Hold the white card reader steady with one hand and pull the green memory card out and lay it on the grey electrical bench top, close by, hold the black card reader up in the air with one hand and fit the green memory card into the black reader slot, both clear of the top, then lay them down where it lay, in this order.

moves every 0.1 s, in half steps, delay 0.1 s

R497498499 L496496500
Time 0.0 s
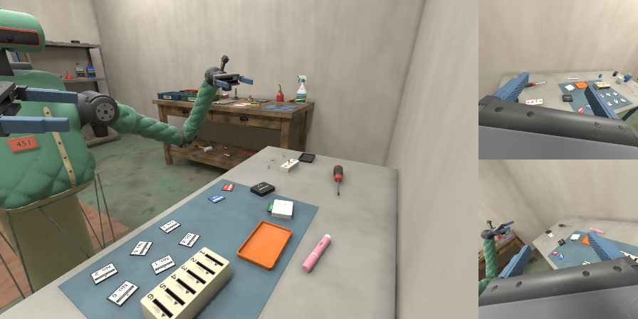C523 R428518350588514545541523412110e311602277 L500518497557510419418506443110e407606598

Re492486490
Re472462475 L497496499
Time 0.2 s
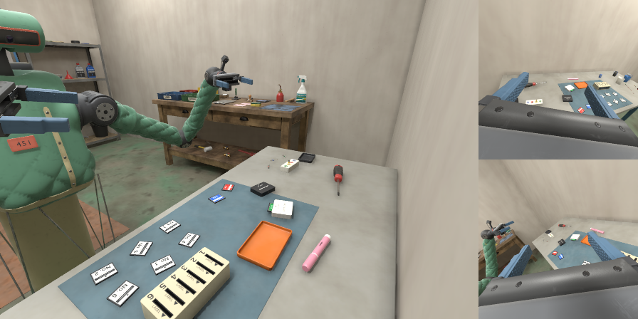C523 R429518350588515545541523412110e311602277 L500518497557511419418506443110e407606598

R496496500e456442462 L497496499
Re454434461
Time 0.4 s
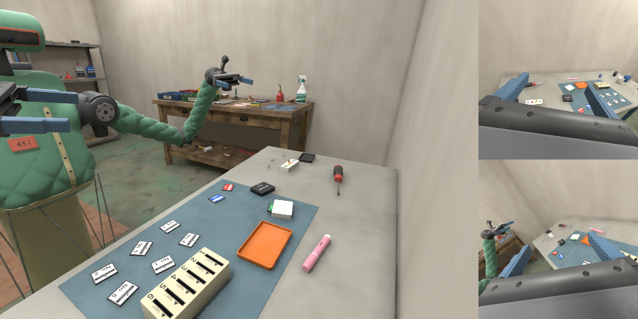C523 R429518350588515545541523412110e308599274 L500518496557511419418506443110e407606598

Re458436465
Re459436467
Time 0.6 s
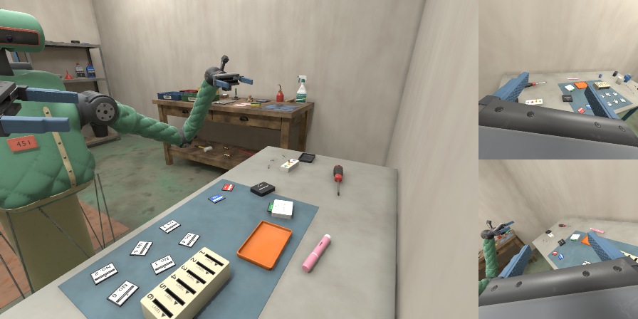C523 R429518350588515545541523412110e303592270 L500518496557511419418506443110e407606598

Re463438472
Re464438476
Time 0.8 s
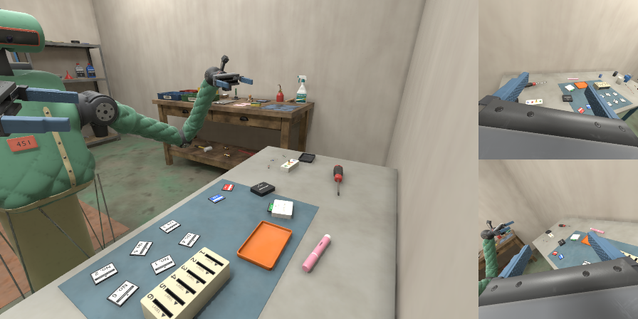C523 R429518350588515545541523412110e299585267 L500518497557511419418506443110e407606598

Re468438479
Re468438480
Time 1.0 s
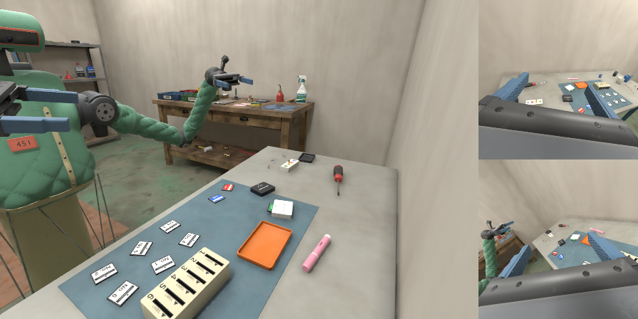C523 R429518350588515545541523412110e295579264 L500518496557511419418506443110e407606598

Re474440485
Re474442485
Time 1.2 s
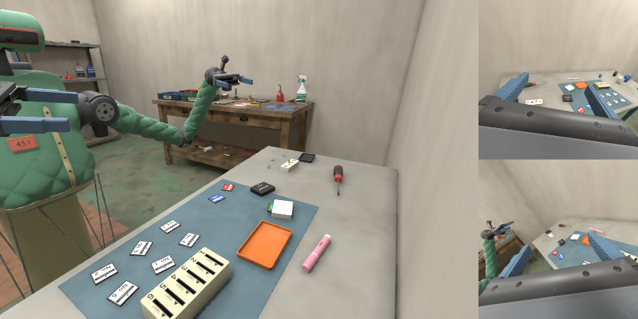C523 R428518350588514545541523412110e291572262 L500518496557511419418506443110e407606598

Re475442486
Re478446489
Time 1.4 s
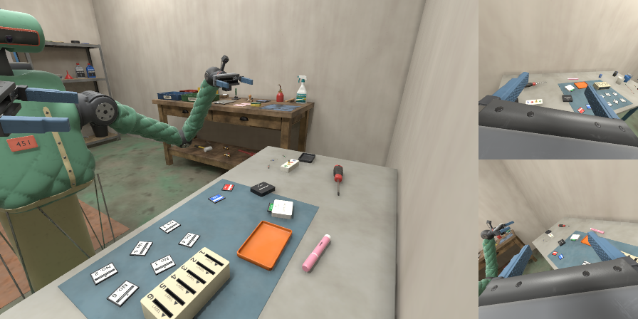C523 R429518350588514545541523412110e288566261 L500518496557511419418506443110e407606598

Re482446492
Re482450492
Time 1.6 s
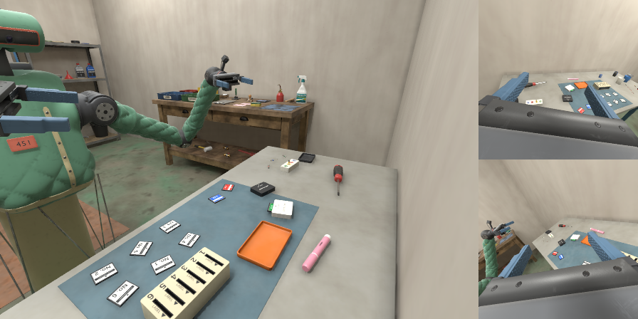C523 R429518350588514545541523412110e285560260 L500518496557511419418506443110e407606598

Re482452492
Re485448495
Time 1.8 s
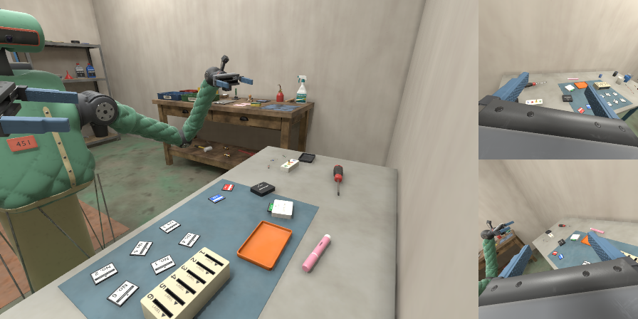C523 R428518350588514545541523412110e283554259 L500518496557511419418506443110e407606598

Re486448497
Re491452499
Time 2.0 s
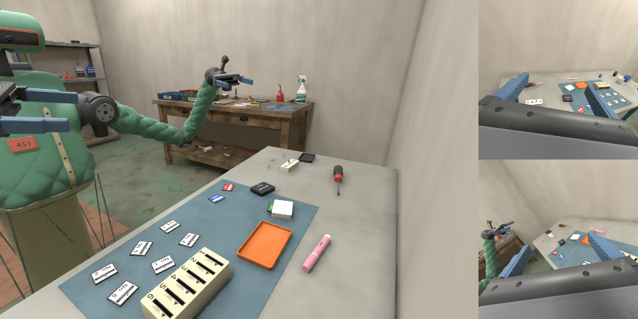C523 R429518350588514545541523412110e281549258 L500518496557511419418506443110e407606598

Re490458497
Re489456500
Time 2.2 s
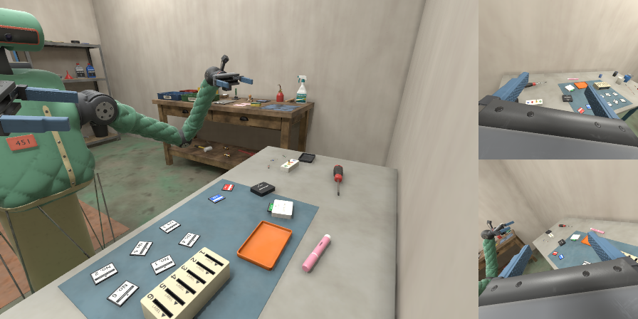C523 R428518350588514545541523412110e279544258 L500518496557511419418506443110e406605598

Re492452501
Re492454501
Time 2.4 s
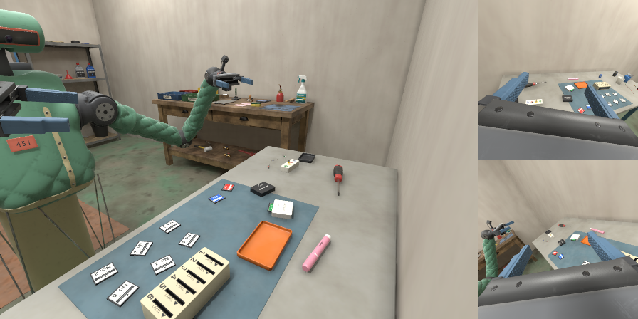C523 R429518350588514545541523412110e277539258 L500518496557511419418506443110e407606598

R496498500e492460501
Re492460501
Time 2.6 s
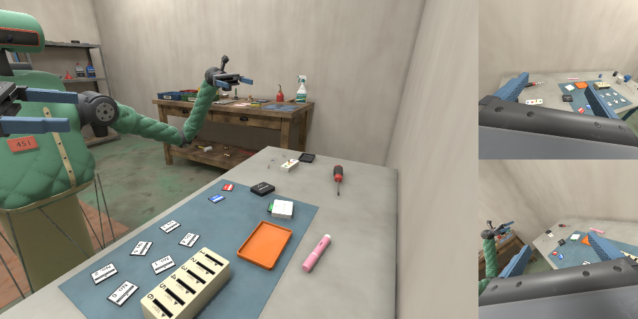C523 R429518350588514545541523412110e276534258 L500518497557511419418506443110e407606598

Re494464502
hold
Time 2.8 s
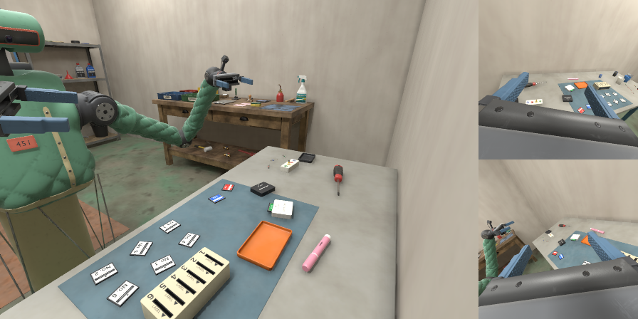C523 R428518350588514545541523412110e275530259 L500518496557511419418506443110e407606598

hold
hold
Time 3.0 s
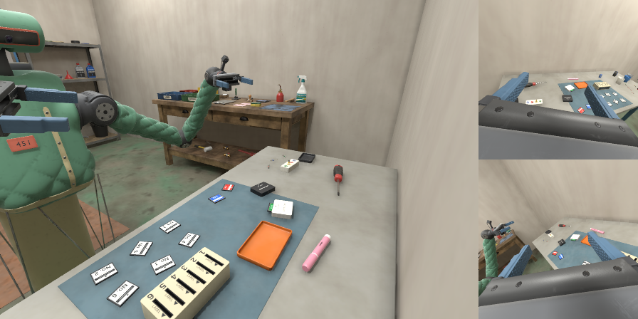C523 R428518350588514545541523412110e274528259 L500518497557511419418506443110e407606598

R507506506 L505504481
R516514513499502503500 L512514461
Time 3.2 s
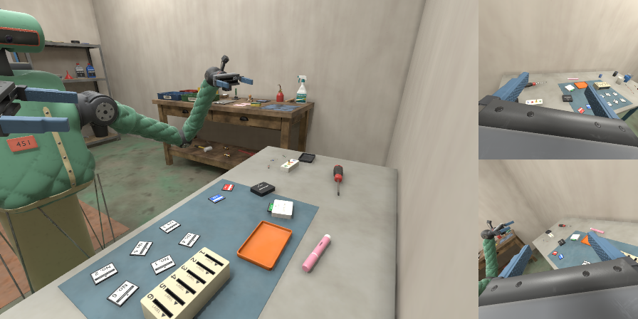C523 R429518350588515545541523412110e274528259 L500518496557511419418506443110e407606598

R529522518497506508500 L525526438
R536528524496508510500 L531532423
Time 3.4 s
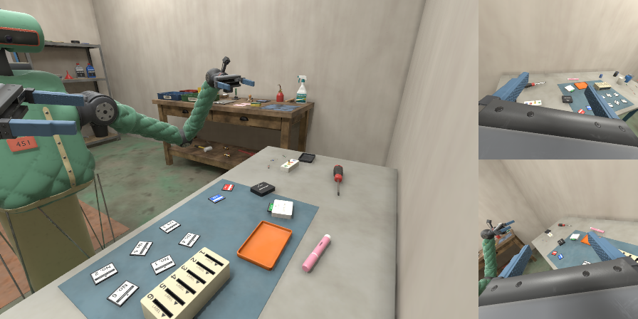C523 R431520352588516544540523411110e277529259 L502520491557511419418506443110e408605598

R544536529496510510500e581506504 L536538412
R548540532496510512500e587504506 L534538408
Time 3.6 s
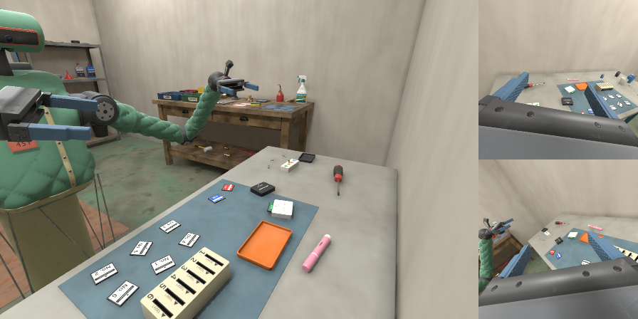C523 R435523354589520541536523410110e284530259 L506524483557511419418506443110e410602598

R551540535494510513500 L535538406
R551540535494510513500 L536538408
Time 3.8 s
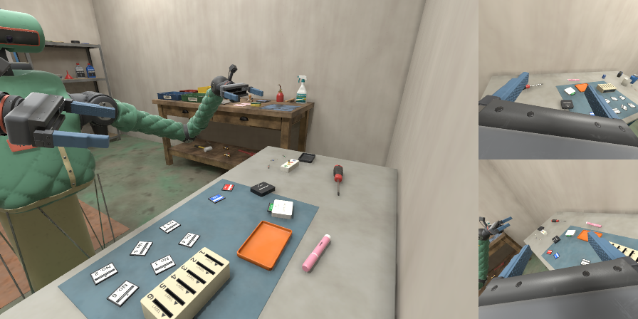C523 R441528358589525538532523408110e292530259 L510529473557511419418506443110e414597598

R550542534494512513500 L536538408
R548540532494510513500e589504518 L533536411502500499500e559438485
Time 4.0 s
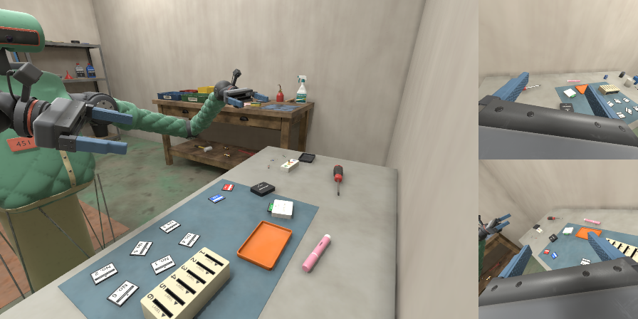C523 R447532361589530534528523407110e301531260 L514533464557511419418506443110e419592598

R542532528494510511500e578498518 L525532423509504496500e555424491
R531524522495508509500e563498517 L520526442519508494500e549432489
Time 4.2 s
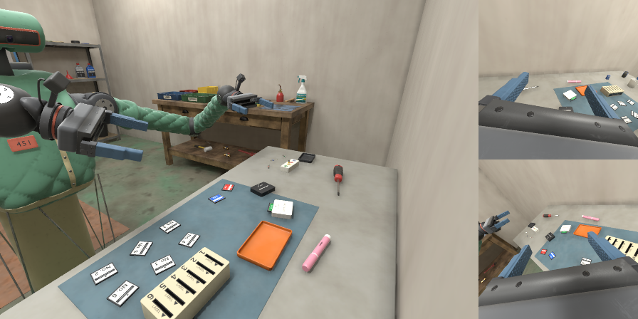C523 R452537365589535530523522405110e310532262 L518537454557512419418507443110e425586596

R525522520497506508500e556502516 L515524453526510494500e552480464
R528524521497506508500e560502519 L515522451531514492500e559522437
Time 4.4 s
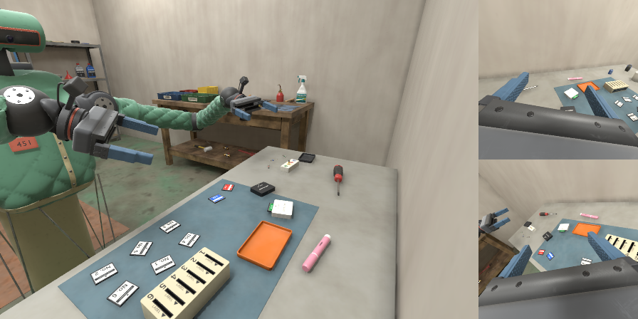C523 R455540367589538527520521404110e316531263 L520540449555517418416513447110e429579596

R535528522497508508500e565504523 L514526449539518491500e564548418
R538530525495508509460e569502526 L515526451545522488482e567554404
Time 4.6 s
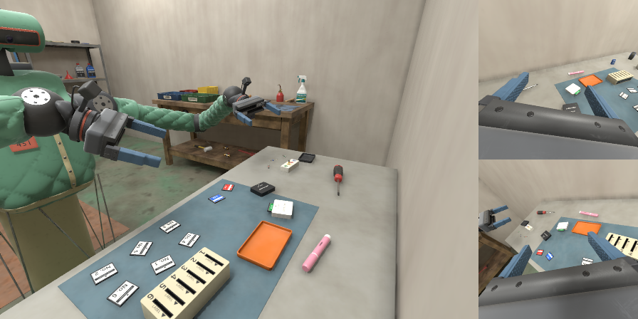C523 R459542369588541524517521404110e322531265 L522543444551525418414522453110e434580591

R541532527496510510460e574502528 L514528449549526489500e571560387
R543534530496510510460e578502533 L514530445553532487500e575554372
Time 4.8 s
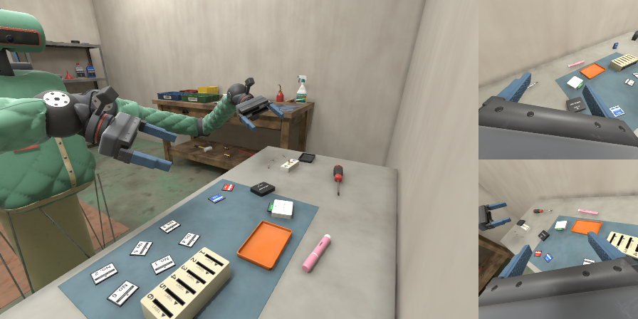C523 R464546372587544521514519403110e328531267 L524547439546536419412532465092e440584582

R545536531496510510460e580502539 L515532440553538487500e576518383
R548538534494512513478 L516534438555544486500e575486392
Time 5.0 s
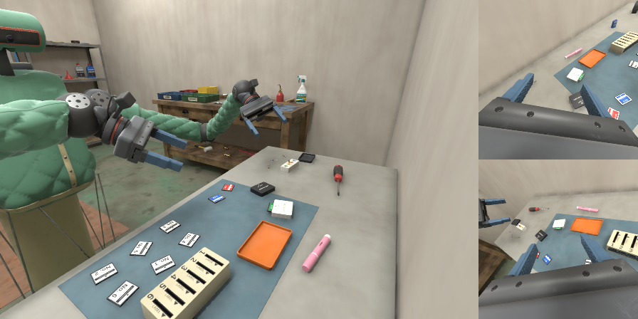C523 R468550375586548517509519402073e335531270 L526550433538549422411541482092e448590570

R548540534494512513500 L517532441551546488500
R547540535494512513500 L517532441550550490500
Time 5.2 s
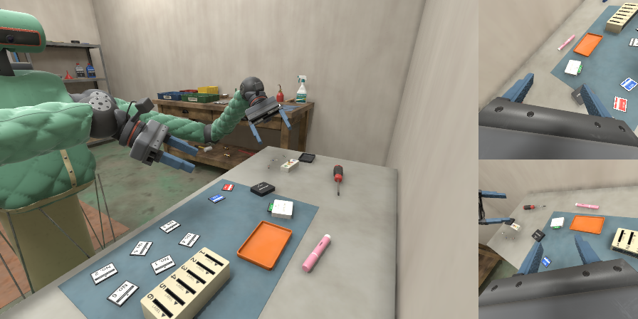C523 R474554378584552513504517402062e344530274 L528554427529562427412547505092e455588560

R548542534494512513500 L517534441549554493500
R550538534494512511500e578502553 L517530441545556495500
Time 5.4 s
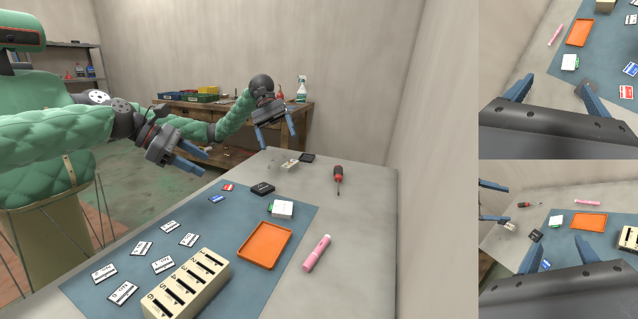C523 R479559382582556508499515401062e352530279 L530558421518573434416546529092e462585550

R551540535492512512500e581500560 L517532441542560496500
R550538534492512512500e577502562 L517530441539560499500
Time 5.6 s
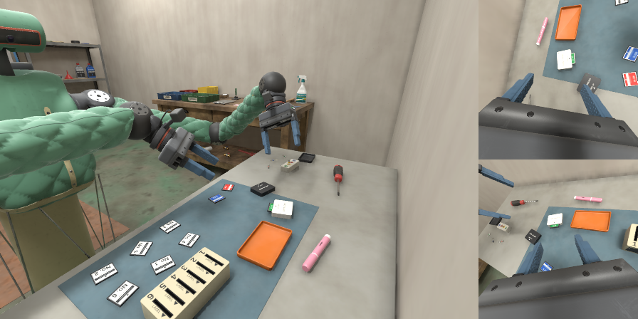C523 R485564385580560504495513401062e359530284 L532562414506583444426541553092e467581539

R548538534494512513500e572508561 L516530444536560503500
R548540534494512513500e572510566 L515528440535564505500e540430380
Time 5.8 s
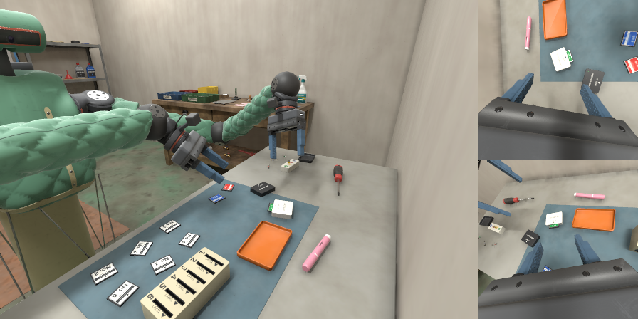C523 R489567388578563500491511401062e367530290 L534565410498588452435535567092e472577528

R550540532494512511500e568512565 L515528442530566509500e536402392
R548540528494510511500e563514565 L517526446526566511500e531392390
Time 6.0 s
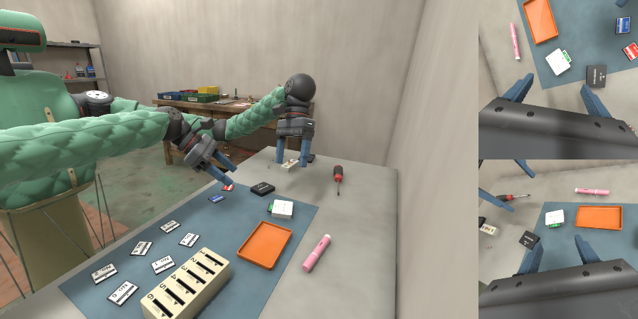C523 R496572392574567494486508401062e374530296 L536569402484594469457522588092e476571516

R542538524496510510500 L513530447521564515500e522402379
R537534517495510509500 L512532450518562518500e512412365
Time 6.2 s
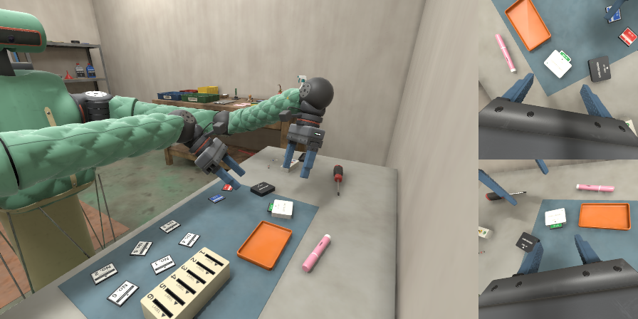C523 R501577395571570491482505402062e380530302 L538573397473595482478512597092e479560507

R532530509497508508500 L506532461516556519500e502426372
R528526504496506506500 L497532471511548517500e496450385
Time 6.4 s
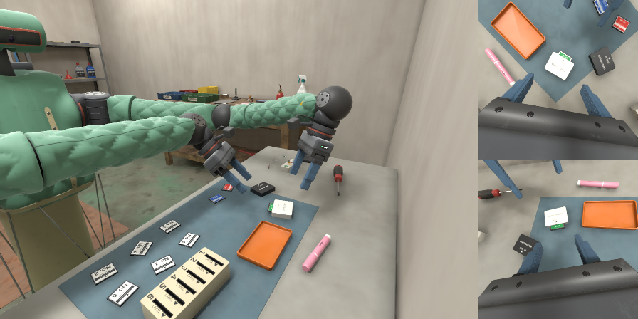C523 R504580396569572488479503402062e384531307 L539576393466594492494506600092e480550495

R522524502498506505500 L490532485508538514500
R517516500497504503500 L485530495507528512500e494478431
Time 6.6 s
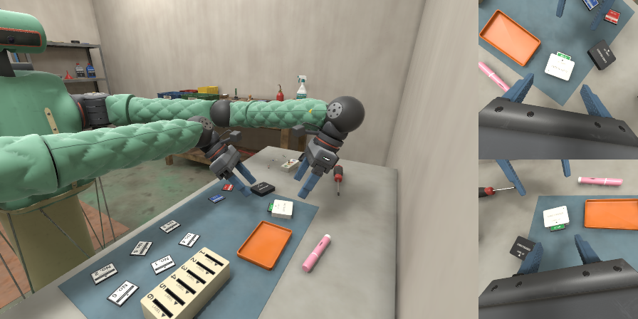C523 R508584397566574485476501403062e387532310 L539580390458591505515502599092e480544486

R508514499 L486524502505516507500e495486455
Le496492463
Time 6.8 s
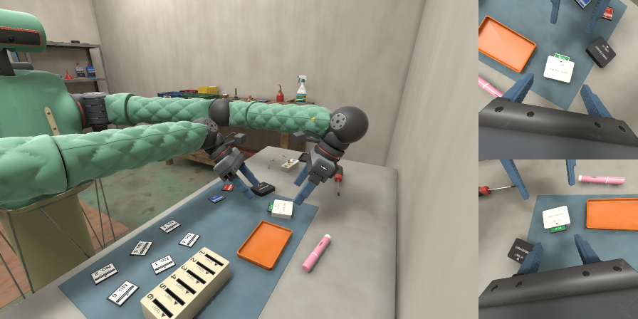C523 R510586397565574483475500403062e389533313 L538584390455588511524500597092e480542481

Re505510507 L495496498500502500500
Le496508469
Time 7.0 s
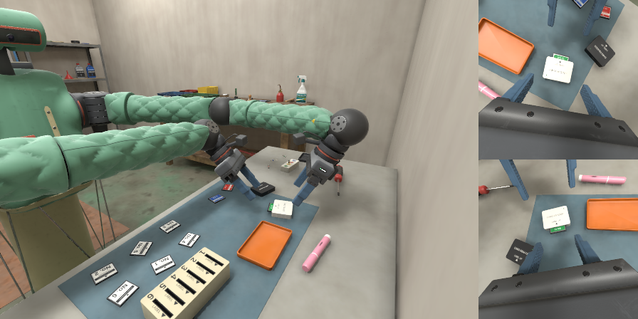C523 R510586397565574483475500403062e389533313 L538584390455588512525500597092e480540481

hold
hold
